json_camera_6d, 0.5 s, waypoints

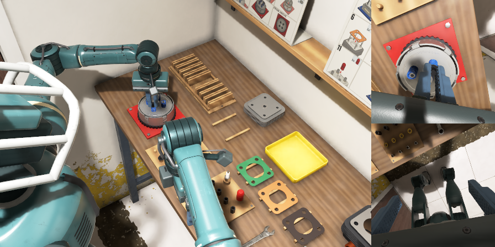R -6 160 870, 0 66 75, 32 71 -63, 110. L -109 -69 1328, 1 66 75, -100 -2 3, 9. Base. Camera 1047, 0 -66 -75
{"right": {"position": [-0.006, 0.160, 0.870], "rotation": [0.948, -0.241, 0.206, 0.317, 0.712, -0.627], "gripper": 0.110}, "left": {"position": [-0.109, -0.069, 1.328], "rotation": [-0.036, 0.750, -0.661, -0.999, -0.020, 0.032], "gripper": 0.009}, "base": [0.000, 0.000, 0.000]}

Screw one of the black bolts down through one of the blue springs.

{"right": {"position": [-0.006, 0.160, 0.870], "rotation": [0.948, -0.241, 0.206, 0.317, 0.712, -0.627], "gripper": 0.110}, "left": {"position": [-0.108, -0.069, 1.328], "rotation": [-0.934, 0.280, -0.223, -0.357, -0.699, 0.619], "gripper": 0.000}, "base": [0.000, 0.000, 0.000]}
